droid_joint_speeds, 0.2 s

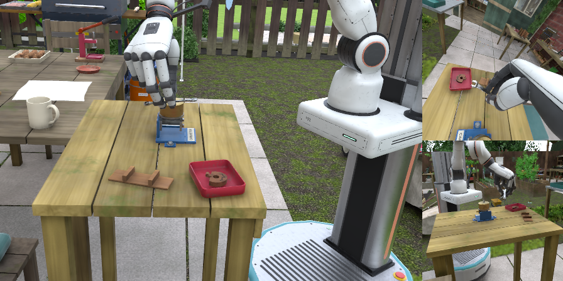R joints 21 29 86 25 74 -99, 673 -65 154, -11 18 -98, 76 65 3, 7, tips 22 52 176, 34 80 178, 9 80 178, -15 60 79, -31 60 72. Torso joints 509. Base. Camera 1139 784 477, -53 -75 -40, -83 55 6

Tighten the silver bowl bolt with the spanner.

[0.39, -0.21, 0.28, -0.09, 0.42, -0.23, 1.00, 0.000, 0.000, 0.000, 0.000, 0.000, 0.000, 0.000, 0.000, 0.000, 0.000, 0.000, 0.000, 0.000, 0.000, 0.000, 0.000, 0.000, 0.000, 0.00]
